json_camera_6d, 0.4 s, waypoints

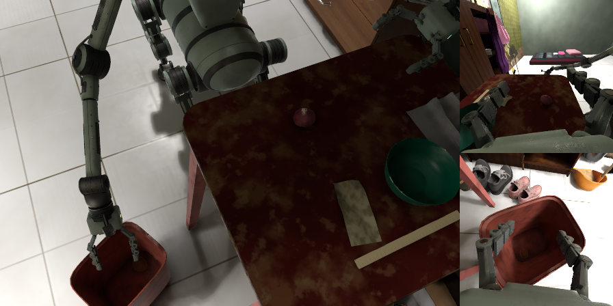R -321 307 1107, 14 92 38, -97 21 -15, 90. L 363 -236 869, -86 47 -20, -51 -83 22, 116. Camera 1489, 4 -46 -89
{"right": {"position": [-0.321, 0.307, 1.107], "rotation": [0.218, 0.342, -0.914, -0.966, 0.208, -0.153], "gripper": 0.090}, "left": {"position": [0.363, -0.236, 0.869], "rotation": [0.062, -0.296, -0.953, -0.509, -0.831, 0.224], "gripper": 0.116}}

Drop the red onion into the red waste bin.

{"right": {"position": [-0.258, 0.200, 1.017], "rotation": [0.339, 0.306, -0.889, -0.908, 0.352, -0.226], "gripper": 0.090}, "left": {"position": [0.363, -0.236, 0.869], "rotation": [0.062, -0.295, -0.953, -0.509, -0.831, 0.224], "gripper": 0.116}}
